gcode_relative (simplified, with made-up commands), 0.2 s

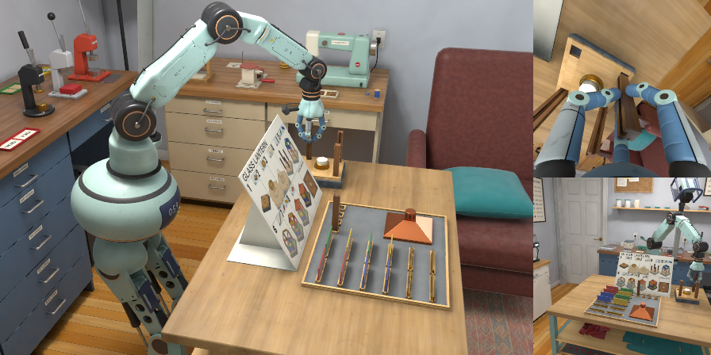R 458 342 979, 0 0 -100, -4 100 0, 11, tips 0 -11 143, 15 6 145, -14 5 145. Base. Camera 742 -1400 1780, -21 85 -48, 97 24 0

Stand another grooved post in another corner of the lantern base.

G91 G1 X-0.3 Y1.2 Z-5.9 A0.0 B0.0 C-1.0 S0.0
